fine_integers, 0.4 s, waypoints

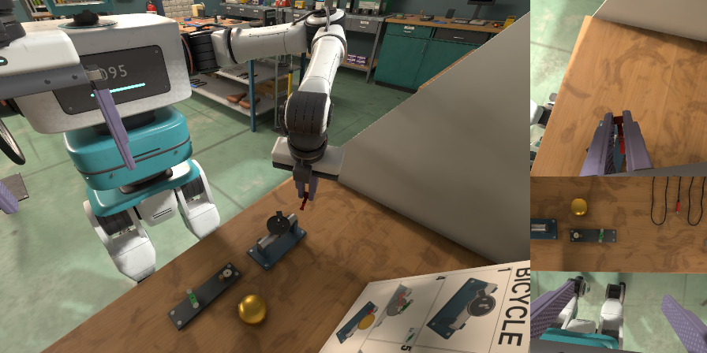R 353 -118 318, 0 0 -100, 0 -100 0, 128. L 429 273 120, -17 29 -94, 86 51 0, 13. Base. Camera 715 -71 529, -62 47 -63, 61 79 -1
35308,-11849,31810,31409,-9,-13,12800,42876,27254,12050,-13979,-24646,-2489,1312,0,0,0

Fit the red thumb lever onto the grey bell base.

35317,-11841,31852,31421,-7,-9,12800,40475,21140,10988,-7392,-27023,-1255,822,-23,0,1
